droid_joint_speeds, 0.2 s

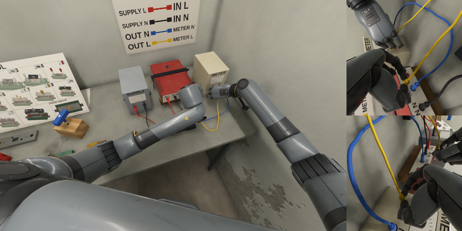R joints 38 30 -34 73 84 -45 -121, 719 -83 67, 79 23 -57, -35 93 -11, 0, tips 17 34 108, 25 55 110, 6 46 63, -14 43 56. L joints 26 14 -45 95 -11 -70 -10, 620 46 104, 46 53 -71, -65 75 13, 0, tips 17 -34 108, 25 -56 109, 6 -46 63, -14 -43 56. Torso joints 740. Base. Head 12 55. Camera 121 15 634, 56 12 -82, 21 -98 0

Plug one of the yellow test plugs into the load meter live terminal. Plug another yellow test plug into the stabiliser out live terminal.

[0.14, -0.11, 0.00, -0.25, 0.05, -0.02, -0.10, 1.00, 0.000, 0.000, 0.000, 0.000, 0.000, 0.000, 0.000, 0.000, 0.000, 0.000, 0.000, 0.000, 0.01, 0.00, 0.00, -0.01, 0.01, 0.01, 0.00, 1.00, 0.000, 0.000, 0.000, 0.000, 0.000, 0.000, 0.000, 0.000, 0.000, 0.000, 0.000, 0.000, 0.000, 0.000, 0.000, 0.00, 0.00, 0.00]
